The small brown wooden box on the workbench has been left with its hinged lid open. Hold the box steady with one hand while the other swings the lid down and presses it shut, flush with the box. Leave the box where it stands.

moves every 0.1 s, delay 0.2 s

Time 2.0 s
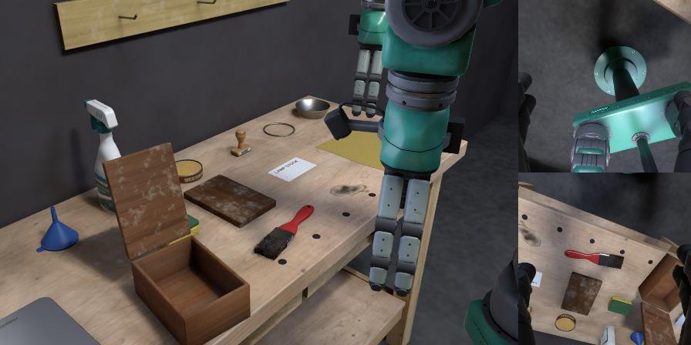C529 R549578459500600500468500405126t500425646i512574647m488574647e608511437 L536578355500600500532500595126t500575645i512426647m488426647e594513331

hold
Lt500502499i500498499m500498499
Lt500510494i500490495m500490495
Lt500519488i500480489m500480489
Lt500523483i500476484m500476484
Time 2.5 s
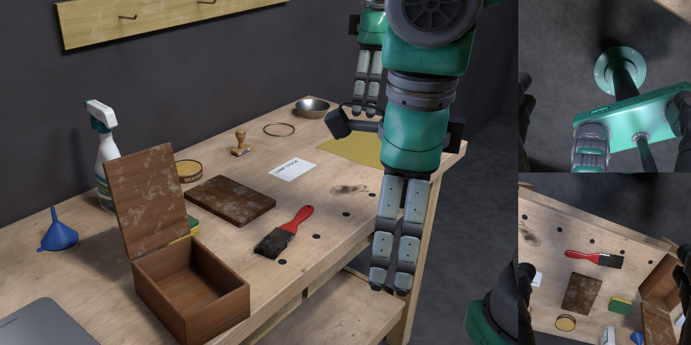C529 R549578459500600500468500405126t500425646i512574647m488574647e608511437 L536578355500600500532500595126t500578644i512423645m488423645e594513331

Lt500518485i500481486m500481486
hold
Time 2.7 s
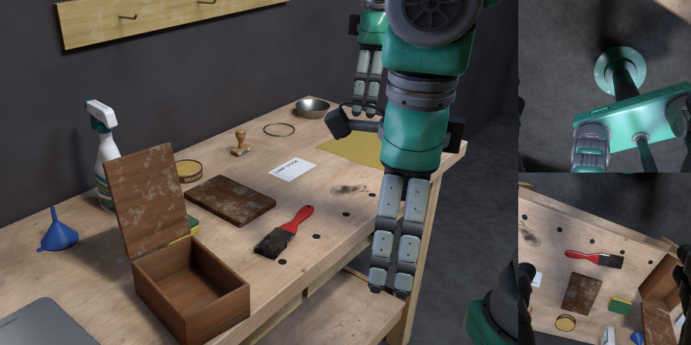C529 R549578459500600500468500405126t500425646i512574647m488574647e608511437 L536578355500600500532500595126t500592635i512409638m488409638e594513331

hold
hold
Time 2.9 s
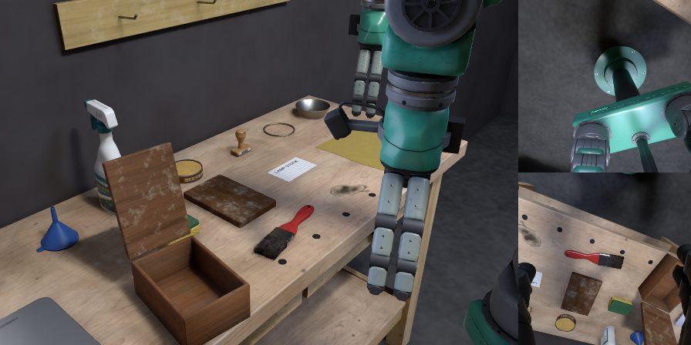C529 R549578459500600500468500405126t500425646i512574647m488574647e608511437 L536578355500600500532500595126t500600627i512400630m488400630e594513331

R499500500 Lt500500501i500501500m500501500
R494500499500503501500t500506500i500494500m500494500 L497503503501501502500t500494506i500506504m500506504
R487500499499507502500t500512500i500489500m500489500 L493506507502501504500t500489509i500506503m500506503
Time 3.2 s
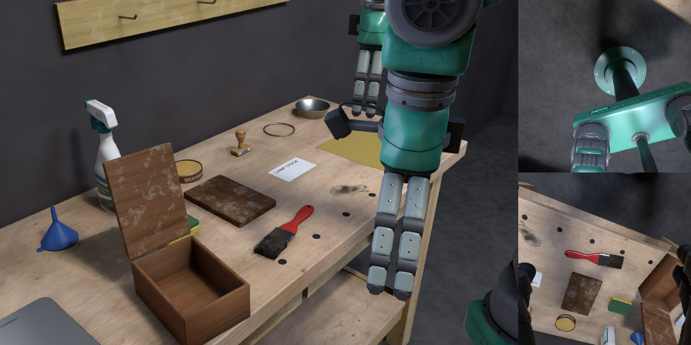C529 R549578459500600500468500405126t500425646i512574647m488574647e608511437 L536578355500600500532500595126t500602626i512400630m488400630e594513331

R479500498499512503500t500511500i500489500m500489500 L489510511504502507500t500493506i500506503m500506503
R473500497499515504500t500509499i500490499m500490499 L485514515505503509500t500494505i500505503m500505503
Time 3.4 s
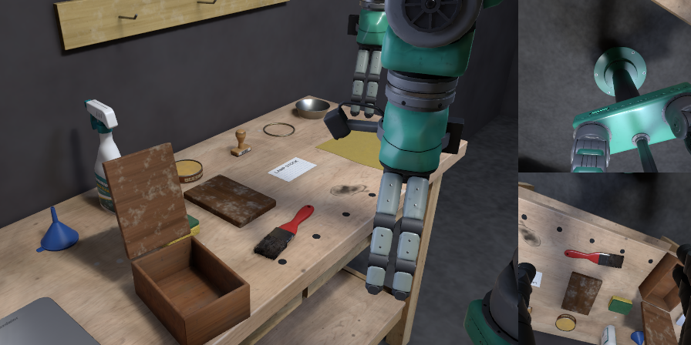C529 R548578459499600500465500406124t500429646i512570647m488570647e606511437 L535579356498600501533500594126t500599629i512404632m488404632e594514332

R470500497499516504500t500507500i500489500m500489500 L485516516505503510500t500497502i500502501m500502501
R469500497499517505500t500506500i500489500m500489500 L484516516506503511500t500492505i500506503m500506503
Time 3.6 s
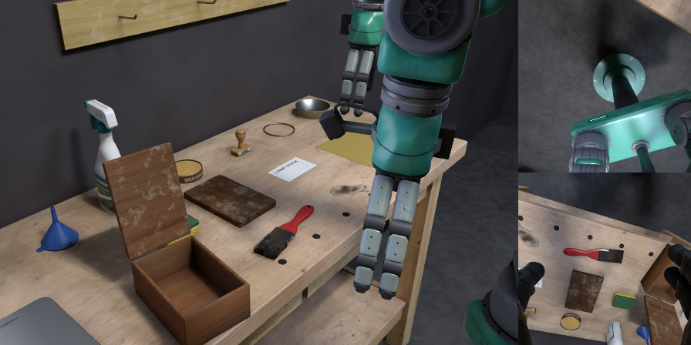C529 R541578458496600499453497412106t500438646i512561647m488561647e602511436 L531582359491599505535498594126t500593634i512408635m488408635e595515332

R469501496499518505500t500506500i500488500m500488500 L484517516506503511500t500499500i500501501m500501501
R469501495499518505500t500506500i500489500m500489500 L483516516506503512500t500501500
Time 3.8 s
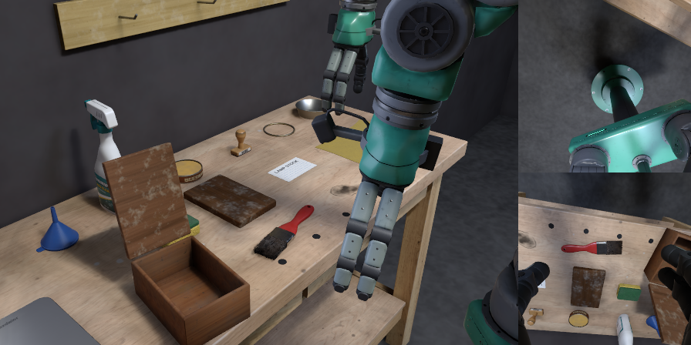C529 R535578458494600499445496417098t500441646i512556647m488556647e597512436 L528585362485599508537498593126t500591635i512409635m488409635e597516332

R469501495499517505500t500507500i500489500m500489500 L484517516506503512500
R469500496499517505500t500508500i500488500m500488500 L484517516507503512500
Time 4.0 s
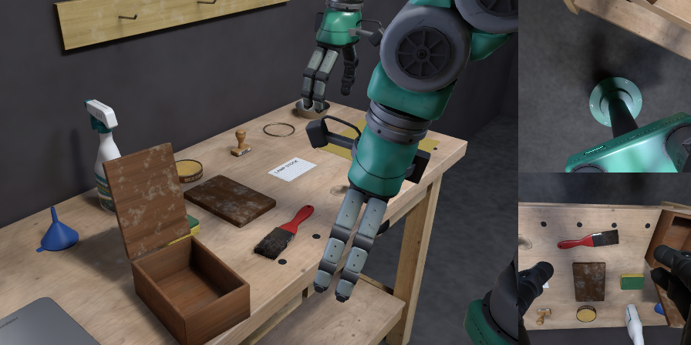C529 R528578457490600499434493425087t500444646i512549647m488549647e592513435 L524589366478597513539497592126t500589636i512411636m488411636e598517332

R468500496499517505500t500509500i500488500m500488500 L484519516507503511500
R468501495499517505500t500509500i500495500m500495500 L483518516506504511500
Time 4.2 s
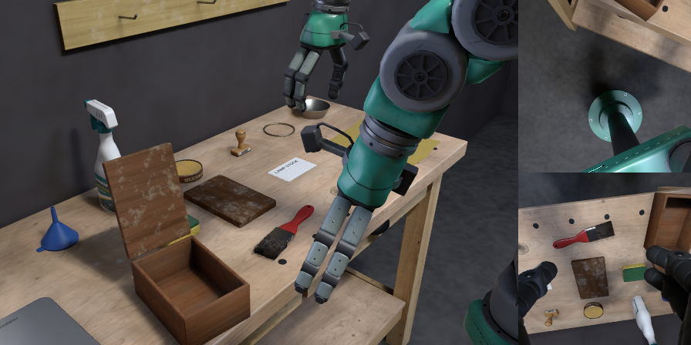C529 R521578456487599500425491435077t500448646i512543647m488543647e588513434 L521592370470594518541496591126t500591635i512410636m488410636e599519331

R469502495499518505500t500509500i500496500m500496500 L484519515506504511500
R469502494499518505500t500509500i500498500m500498500 L484519515506504511500
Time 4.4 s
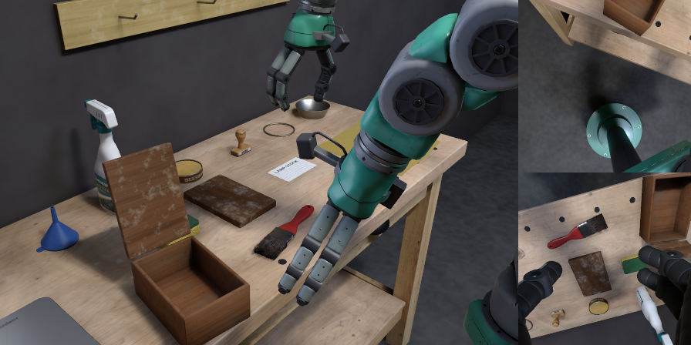C529 R514578455484599501417487445065t500454646i512536647m488536647e583514433 L517596373464590523544495590126t500591635i512410636m488410636e598521331

R469501494499517505500t500501500i500497500m500497500 L485521515506504511500
R469501495499517505500t500510498i500490498m500490498 L485520516506504511500
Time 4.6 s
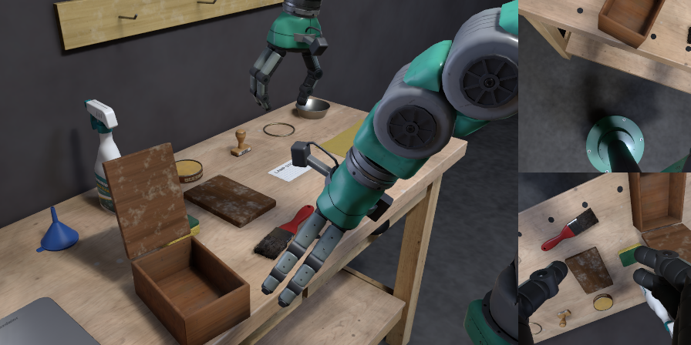C529 R507579454481598503411484458058t500459646i512535647m488535647e578516431 L513600377458586528547495588126t500591636i512410636m488410636e597523331

R468502495499517506500t500504500i500499500m500499500 L485521515506504511500
R468503495499517506500t500508499i500496499m500496499 L485522514507504511500
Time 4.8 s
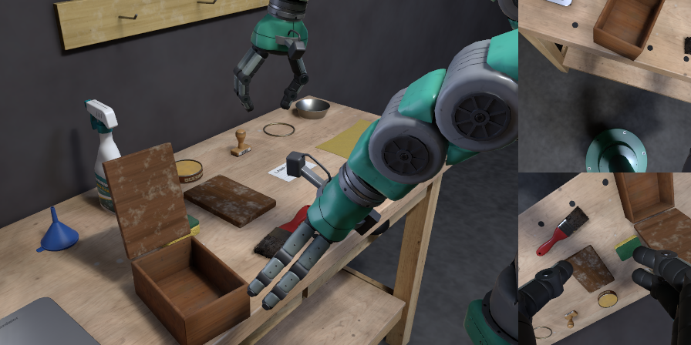C529 R500579453479598505407481470054t500461646i512533647m488533647e573517430 L509605380452582533550495586126t500591636i512410636m488410636e594526331

R469504495499517505500t500500501i500504501m500504501 L485522515507505511500
R469504495499517505500 L485523515506505510500
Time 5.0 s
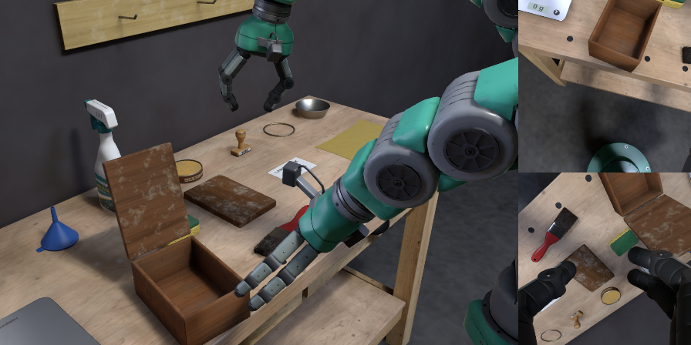C529 R493579452476597507404477483046t500466645i512529646m488529646e569519428 L506609384447576538553495585126t500591636i512410636m488410636e591529329

R469504495499517505500t500498500 L485522514506505510500
R469505495498518505500 L486524514507506510500
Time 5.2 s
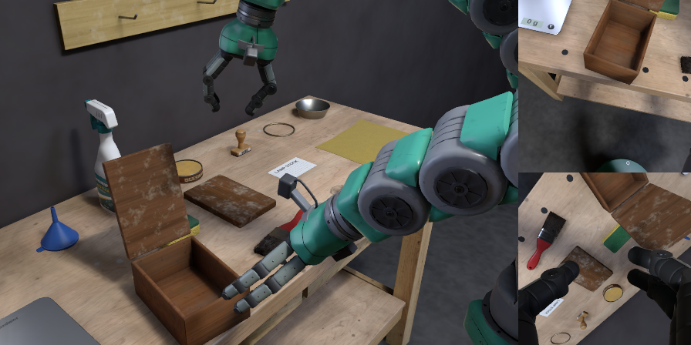C529 R484580451473596511404473499047t500467646i512531647m488531647e563521427 L501615388442569544557496582126t500591636i512410636m488410636e586533328

R469506495498518505500 L486524514507506510500
R469507496499517505500 L485523513507506510500
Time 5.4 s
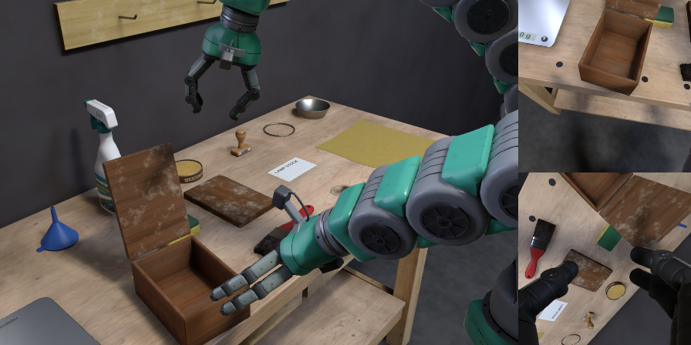C529 R477581450472595513405470513049t500466645i512532647m488532647e558524426 L498620392440562550561496579126t500591636i512410636m488410636e580539325

R469509497499517505500 L486525512506507509500
R470510498499517505500 L488526512506507508500
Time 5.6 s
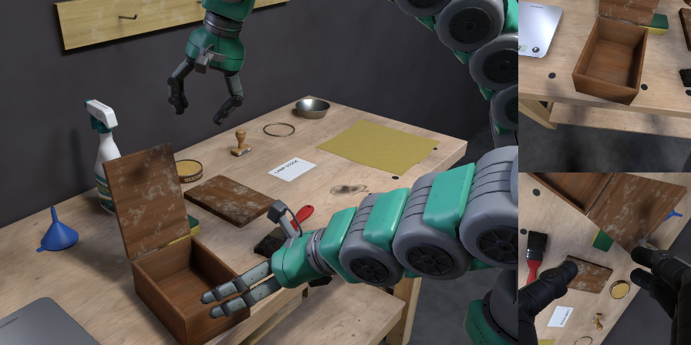C529 R470583449470594516409467525049t500466645i512532647m488532647e552527426 L495625395438555556565497576126t500591636i512410636m488410636e572546321

R471513499499517505500 L489525511507507508500e465546477
R473516501499517504500 L489525510507508508500
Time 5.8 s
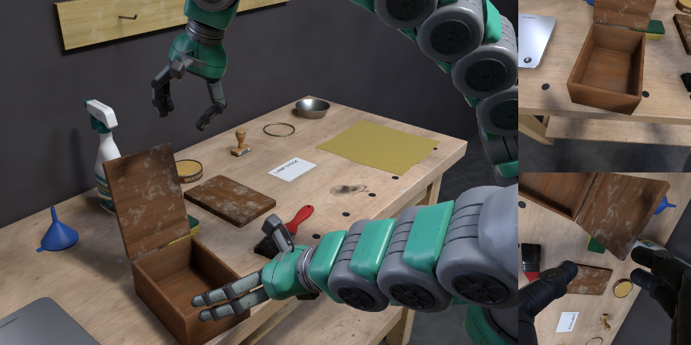C529 R463585448469593520414464537049t500466645i512532647m488532647e546531425 L492631397438549561569498572126t500591636i512410636m488410636e564555317

R478515503499515504500 L490522508505507507500
R483516505499512504500 L492519506504505506500
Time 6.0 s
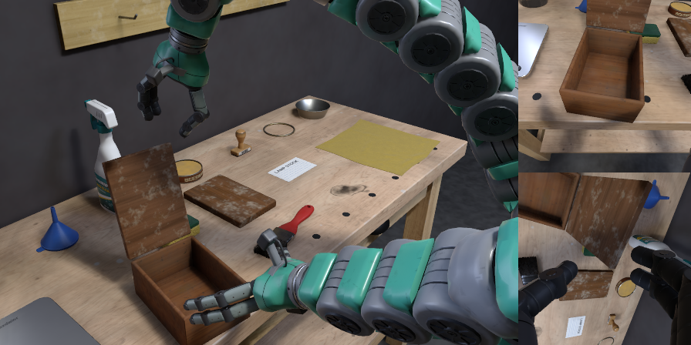C529 R457588449470593523421462549049t500466645i512532647m488532647e540536425 L490636400439542567574498568126t500591636i512410636m488410636e557566311

R490513505500509503500 L496515504503504504500
R495509504500506502500 L498510502503503503500
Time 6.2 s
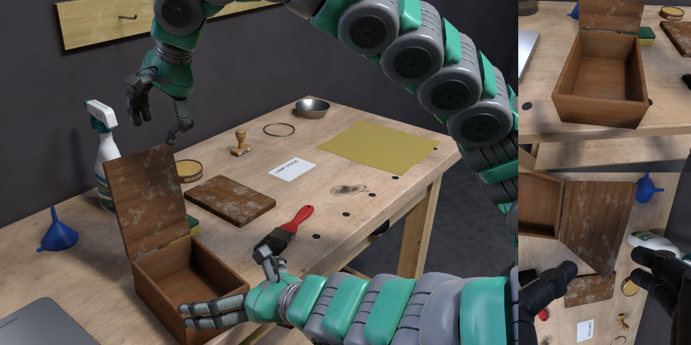C529 R454591449470592525426461555049t500466645i512532647m488532647e536539426 L488639401440539570576499565126t500591636i512410636m488410636e552575308

R498504502500503501500
R500501501 L499502500
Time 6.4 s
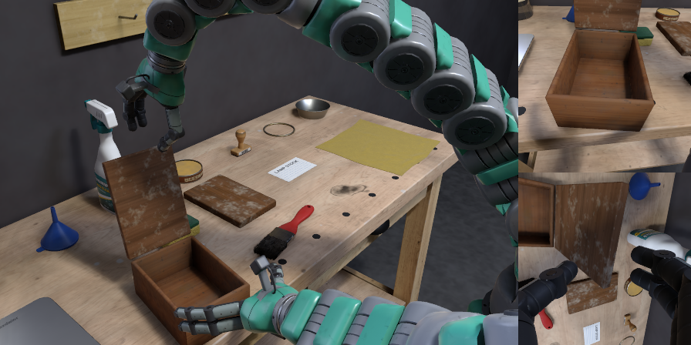C529 R452593450470591527430460559049t500466645i512532647m488532647e535540425 L488642402441535573578500563126t500591636i512410636m488410636e550581305

hold
hold
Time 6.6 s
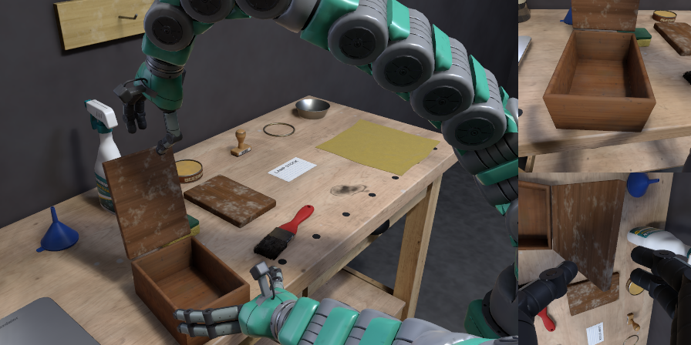C529 R452594451470591527431459560049t500466645i512532647m488532647e535540425 L487643402441534573578500563126t500591636i512410636m488410636e550582304

R497501502 L500507501t500498501i500502502m500502502
R495503505 L499514501
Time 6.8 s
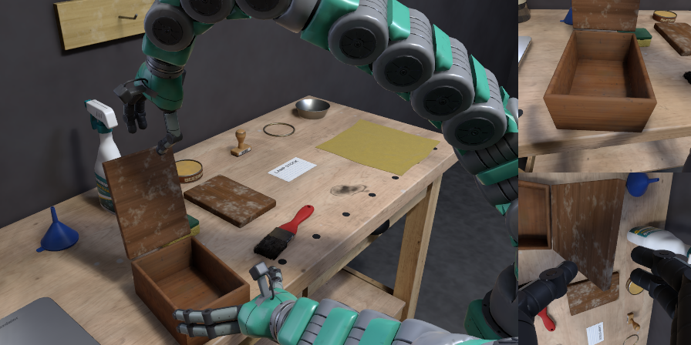C529 R452594451470591527431459560049t500466645i512532647m488532647e535540425 L487643402441534573578500563126t500591636i512410636m488410636e550582304

R493506508 L497521502e491513506
R491510509 L495526503e488514510
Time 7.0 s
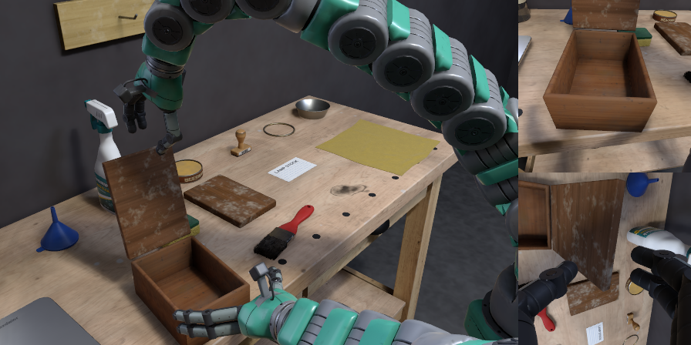C529 R451595452469591527431459560049t500466645i512532647m488532647e534541426 L487646402441534573578500563126t500590636i512411637m488411637e549585305

R491515507 L494525505e488516510
R494518505 L494522507
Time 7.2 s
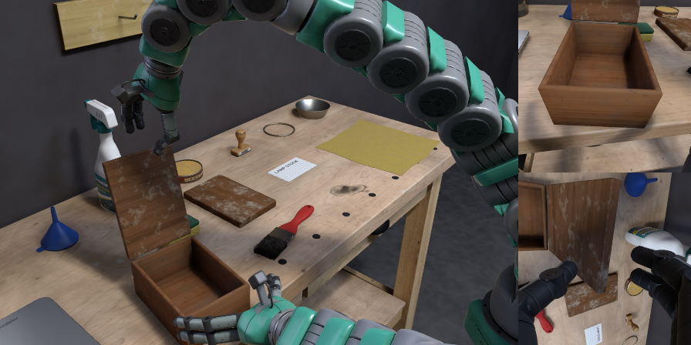C529 R449596453470591527431459560049t500466645i512532647m488532647e532543428 L486650403441534573578500562126t500590636i512411638m488411638e546588307

R497517502 L494517507
R500517499 L494512507t500497502i500505503m500505503e493506512
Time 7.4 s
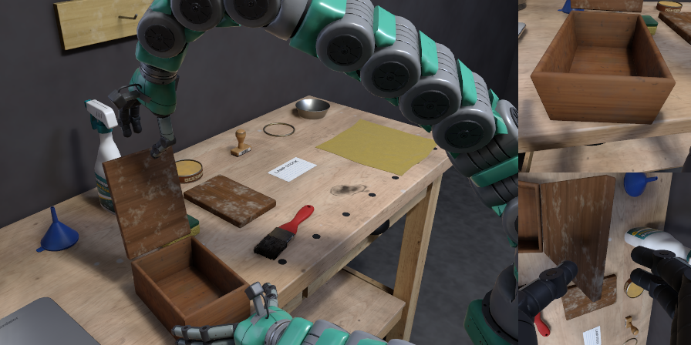C529 R448600455470591527431459560049t500466645i512532647m488532647e531545429 L485655404441534573578500562126t500589636i512412638m488412638e544592309

R501515498 L495508507t500495504i500506504m500506504e494501513
R501512498 L496505506t500493505i500508505m500508505
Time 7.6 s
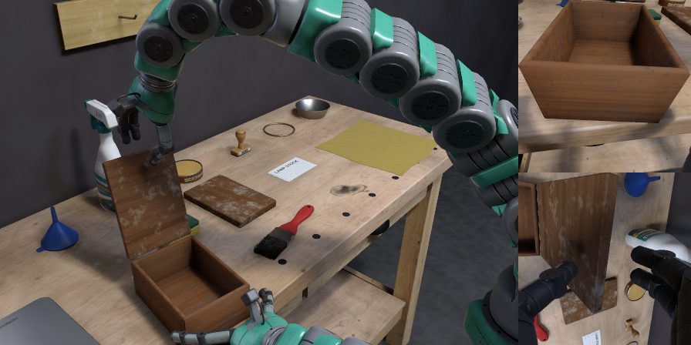C529 R447604455470591527431459560049t500466645i512532647m488532647e531545428 L483659406441534573578500562126t500589637i512412638m488412638e542594311

R502511498 Lt500489507i500512507m500512507
R502509498 L499500501t500487506i500513505m500513505
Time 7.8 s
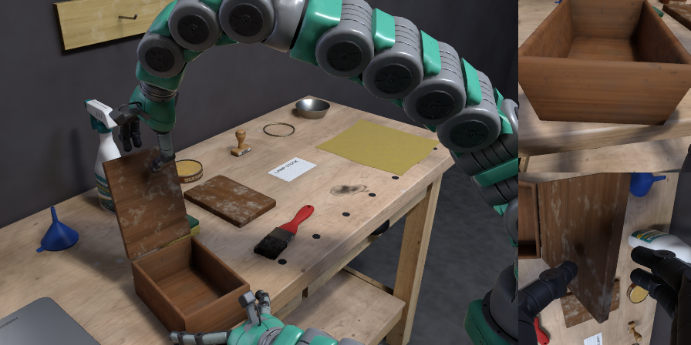C529 R447606455469591527431459560049t500466645i512532647m488532647e531545427 L482660407442534574578500562126t500586639i512416641m488416641e541594313

R501505498 Lt500489504i500512503m500512503
R501503499 L500500500t500494501i500499500m500499500
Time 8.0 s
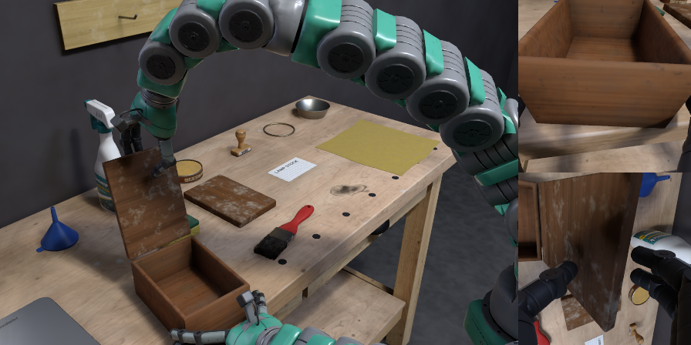C529 R448609454470591527431459560049t500466645i512532647m488532647e532546426 L482661408441534573578500563126t500580643i512421644m488422644e541594313

R500502500 Lt500493503i500505503m500505503
R500501500 Lt500482506i500515506m500515506
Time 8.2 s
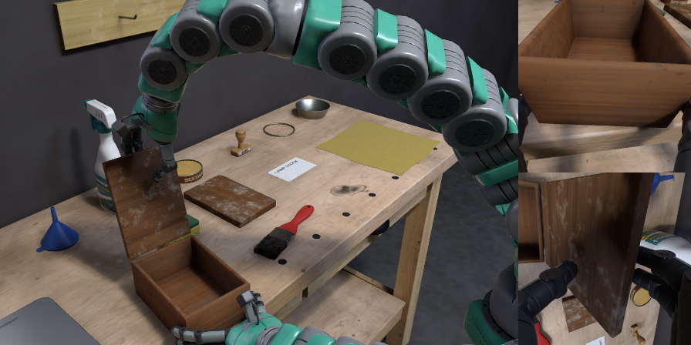C529 R448610454470591527431459560049t500466645i512532647m488532647e532546426 L482661408441534573578500563126t500577644i512426645m488426645e541594314

Lt500473507i500527508m500526507
Li500524507m500524506
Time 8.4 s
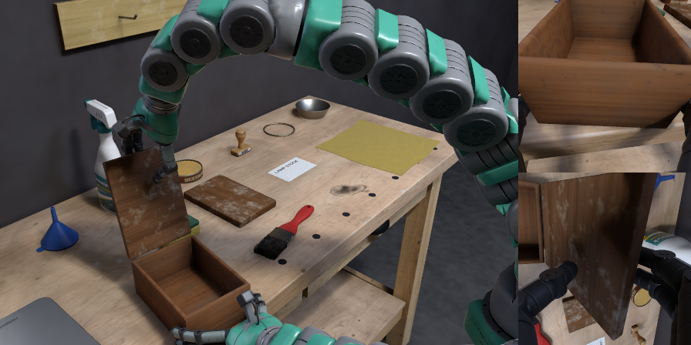C529 R448610454469591527431459560049t500466645i512532647m488532647e532546426 L482660408441534573578500563126t500576644i512425646m488426646e541594313

R501499499t500502500i500497500m500497500 Lt500466508i500528506m500528505
R505496496500499501500t500505500i500495500m500495500 Lt500467508
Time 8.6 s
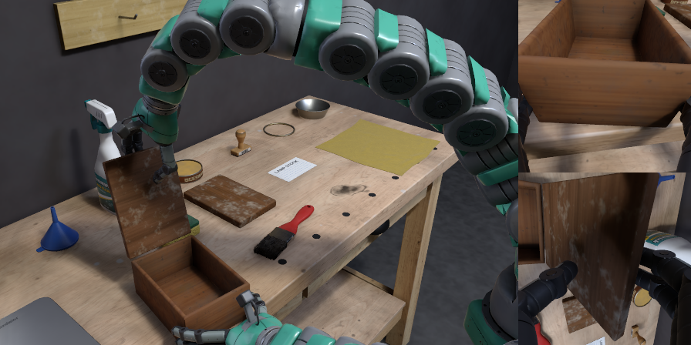C529 R448610454469591527431459560049t500466645i512532647m488532647e532546426 L482660408441534573578500563126t500575644i512426646m488427647e541594313

R510492491501498502500i500494500m500494500 Li500526506m500526505
R514492487502496502500t500505500i500495500m500495500 Lt500467508i500523505m500525505
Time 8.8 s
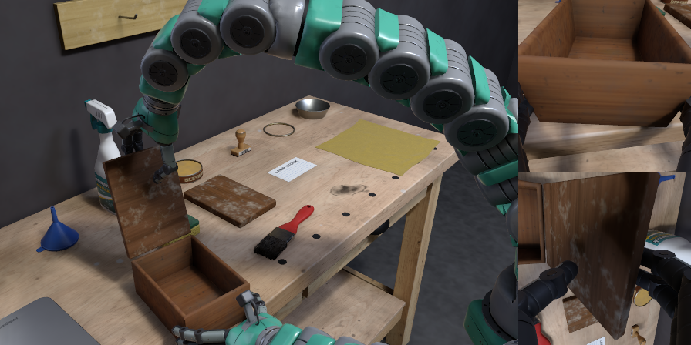C529 R449610453469591527431459560045t500468645i512530647m488530647e533545425 L482660408441534573578500563126t500576644i512428646m488428646e541594313

R516494483502495502500t500505500i500500499m500496500
R519497480502495502500t500501500i500499500m500499500 Lt500468508i500522505m500523505
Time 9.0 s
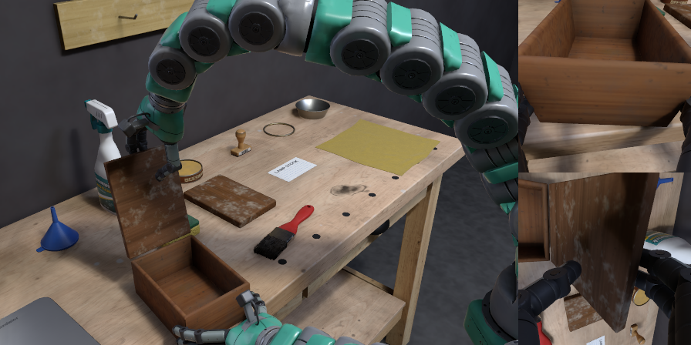C529 R453608449466590527430456556038t500471645i512527647m488526647e538542421 L482660408441534573578500563126t500576644i512428646m488428646e541594313

R522498478502495502500t500504499i500495499m500496499 Lt500469508
R523501477502495503500t500510498i500489498m500491498
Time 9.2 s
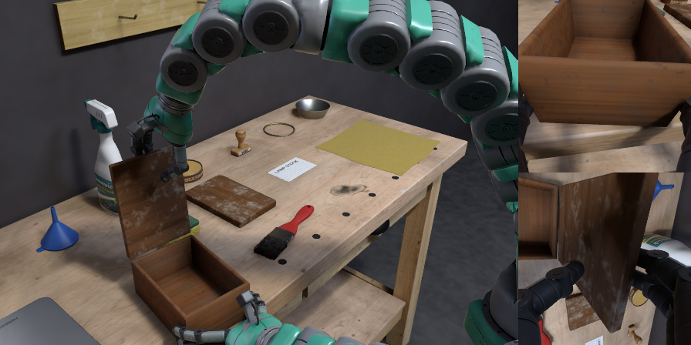C529 R456607446464589527429454554036t500473645i512527647m488525647e543539416 L482660408441534573578500563126t500576645i512427646m488428646e541594313

R525503476502495502500t500516495i500485496m500487496e529494471 Lm500523505
R524507475502495502500t500499501i500500501m500501501
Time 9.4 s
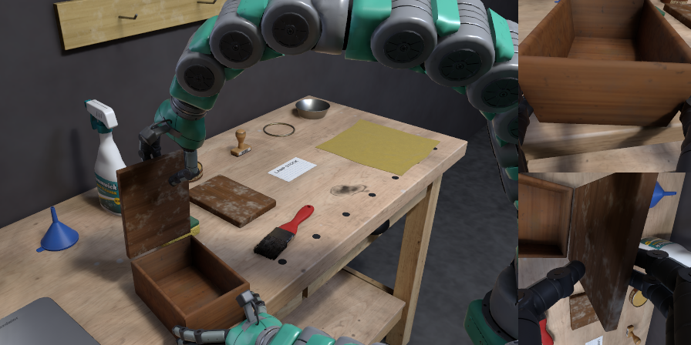C529 R461607441460588527428452550029t500476645i512523646m488522646e550536410 L482660408441534573578500563126t500576645i512427646m488428646e541594313

R525511475501496503500i500505502
R525517475501495502500t500491503i500507502m500507502
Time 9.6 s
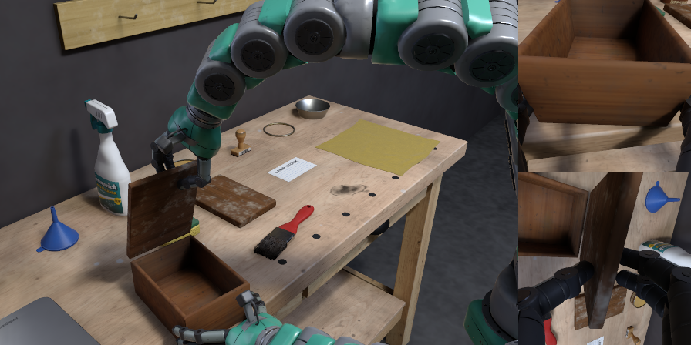C529 R466609436457586527427449546016t500483643i512517645m488516645e557536403 L482660408441534573578500563126t500576645i512427646m488428646e541594313

R524520476502495502500i500504500m500504500
R522526478502495502500t500497500i500504500m500504500
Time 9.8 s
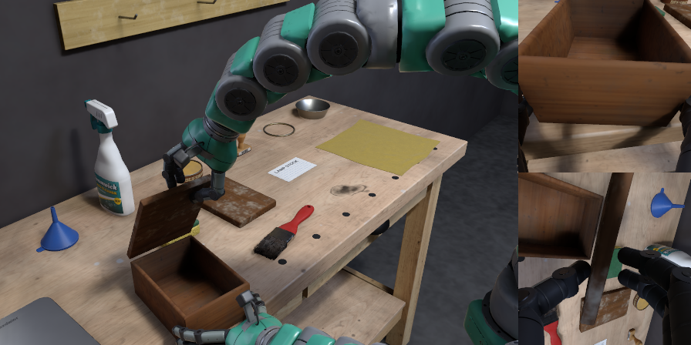C529 R473613429454585526427447542030t500475646i512523647m488522647e563536398 L482660408441534573578500563126t500576645i512427646m488427646e541594313

R519529481501495503500
R515532485501495503500t500495500i500505500m500505500
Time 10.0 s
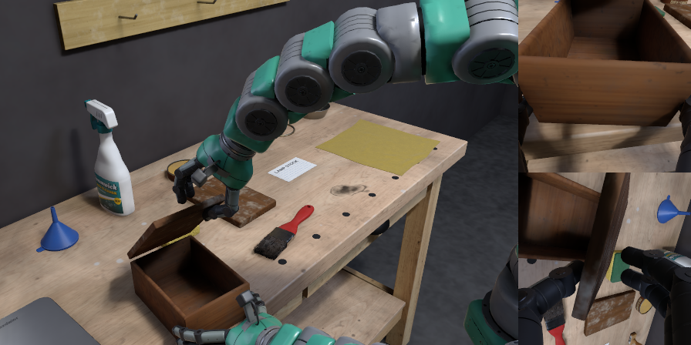C529 R477618425452584526426445539033t500474646i512524646m488524646e568537393 L482660408441534573578500563126t500576645i512427646m488427646e541594313

R513532487501496502500t500497500i500503500m500503500
R510529490501495502500t500493500i500506500m500506500
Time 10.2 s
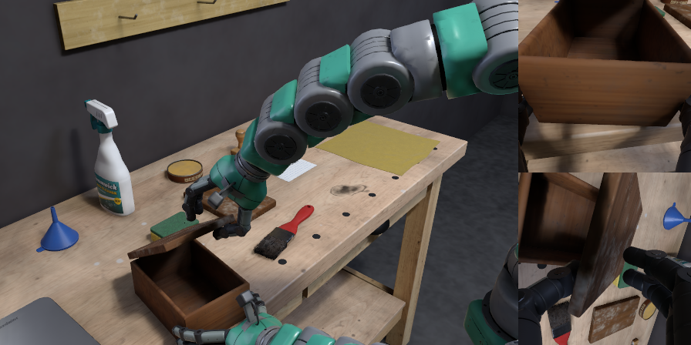C529 R480625422448582525426443536036t500472646i512526647m488526647e571539390 L482660408441534573578500563126t500576645i512427646m488427646e541594313

R508526493501495502500t500496500i500503500m500503500
R505522494501496503500t500494500i500504500m500504500
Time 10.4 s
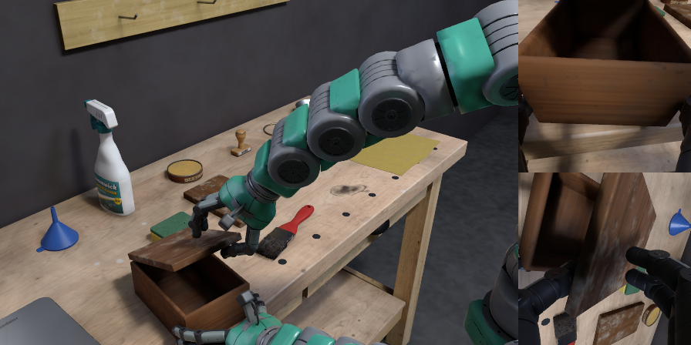C529 R483631419446581524426441533042t500469646i512528647m488528647e572542389 L482660408441534573578500563126t500576645i512427646m488427646e541594313

R505520497501497502500
R505513496m500502500
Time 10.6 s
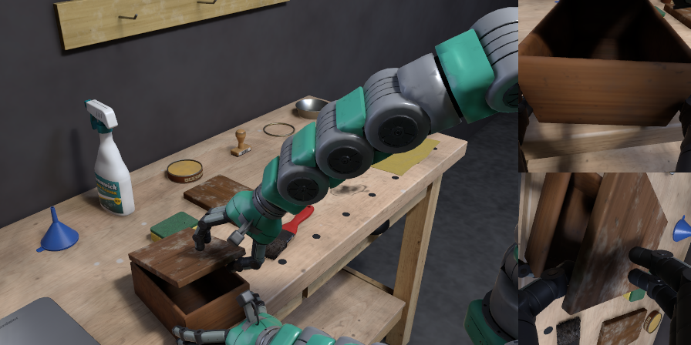C529 R484636418444579523427439530047t500466646i512531647m488530647e572544389 L482660408441534573578500563126t500576645i512427646m488427646e541594313

R506507494
R507505493499500498500
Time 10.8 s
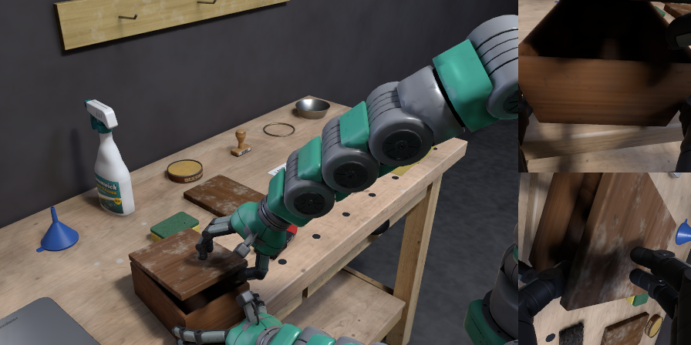C529 R485640417443579523427438529051t500463646i512532647m488532647e572545388 L482660408441534573578500563126t500576645i512427646m488427646e541594313

R506505494498500495500t500501499
R504505495496500490500t500502499
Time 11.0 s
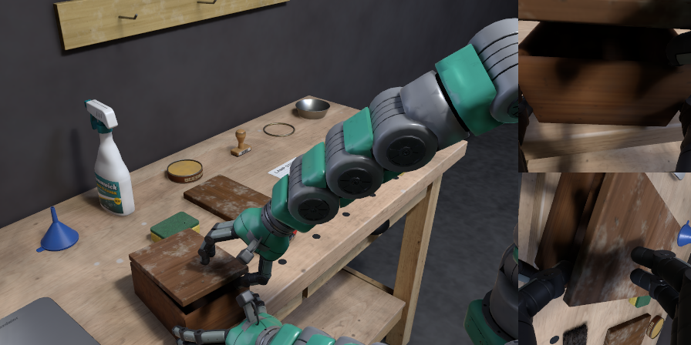C529 R486641415443579522426439529052t500463646i512532647m488532647e573545387 L482660408441534573578500563126t500576645i512427646m488427646e541594313

R501506496495500486500
R499509498494500484500t500502500
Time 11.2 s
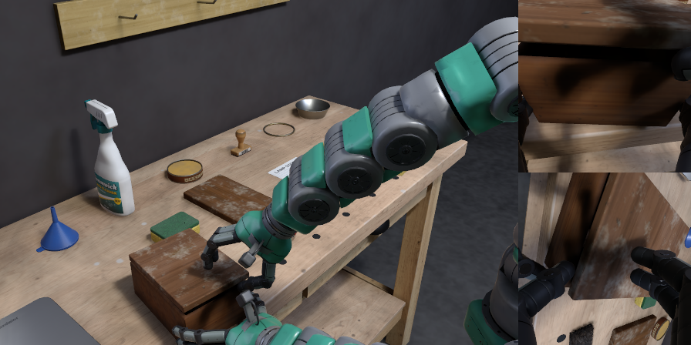C529 R487642414449584520422445531051t500464645i512532647m488532647e571544389 L482660408441534573578500563126t500576645i512427646m488427646e541594313

R498511500494500485500
R498508501496500491500
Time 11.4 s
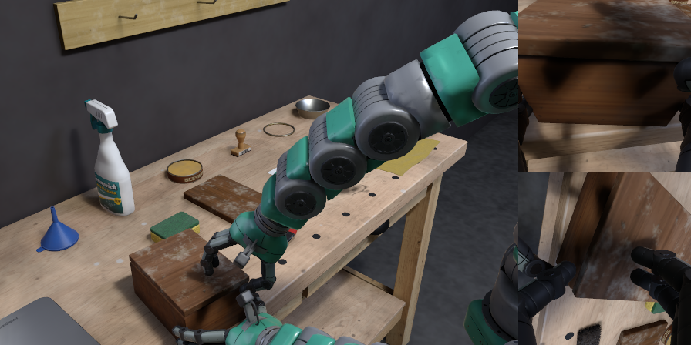C529 R487645413462591515415459533050t500465645i512532647m488532647e565543392 L482660408441534573578500563126t500576645i512427646m488427646e541594313

R500506501t500501501
hold
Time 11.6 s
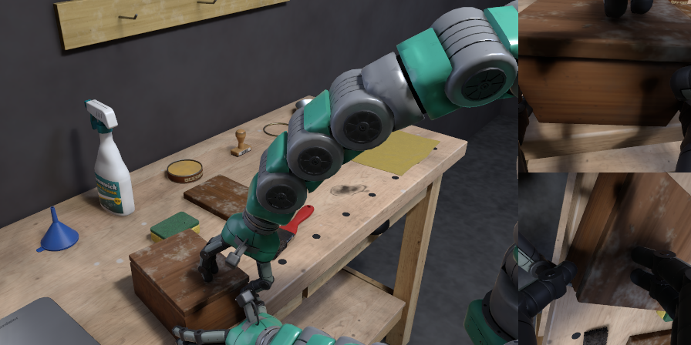C529 R487645413466593513413464534050t500466645i512533646m488533646e561543395 L482660408441534573578500563126t500576645i512427646m488427646e541594313

hold
hold
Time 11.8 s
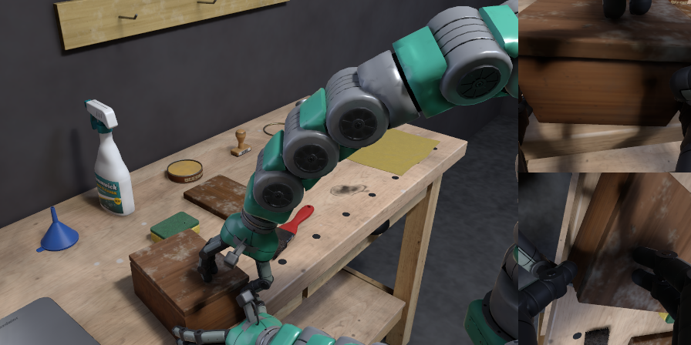C529 R487646413466593513413463534050t500466646i512533646m488533646e561543396 L482660408441534573578500563126t500576645i512427646m488427646e541594313

R500501501i500499501 Lt500478507i500517505m500518505
R501495501 Lt500493503i500506502m500506502
R501487501 Lt500501500i500499500m500499500
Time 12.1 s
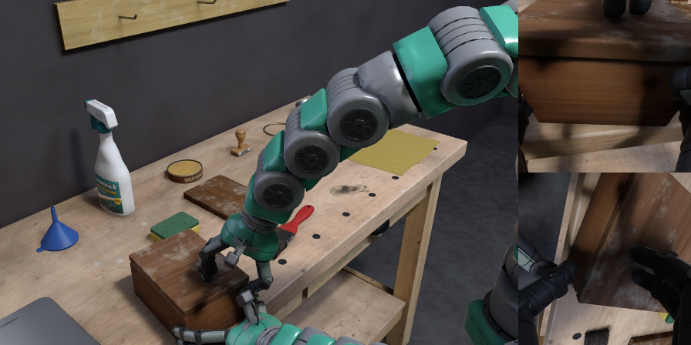C529 R487645413466593513413463534050t500466646i512533646m488533646e561543396 L482660408441534573578500563126t500576645i512427646m488427646e541594313

R502479501t500497500i500502500m500502500 Li500499500m500499500
R505473502t500492500i500508500m500508500 Lt500501499i500499500m500498500
